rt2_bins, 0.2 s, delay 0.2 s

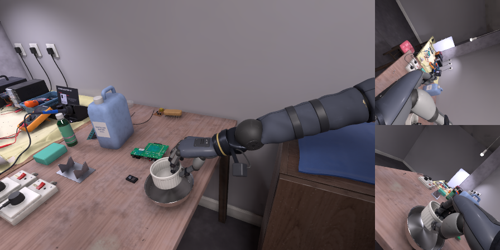R 599 -302 97, 43 9 -90, 86 26 44, 1, tips 16 40 123, 20 58 125, 4 54 125, -13 61 121, -28 53 109. L 570 48 449, 30 -94 17, -92 -24 31, 96, tips 15 12 123, 21 -106 124, 4 -106 125, -13 -107 122, -28 -104 102. Camera 382 35 492, 40 -75 -52, -90 -43 -7

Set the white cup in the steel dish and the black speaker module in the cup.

0 128 127 119 128 128 128 255 128 128 128 128 128 128 128 128 128 128 128 128 128 128 128 128 128 128 128 128 128 0 128 128 128 128 128 128 128 128 128 128 128 128 128 128 128
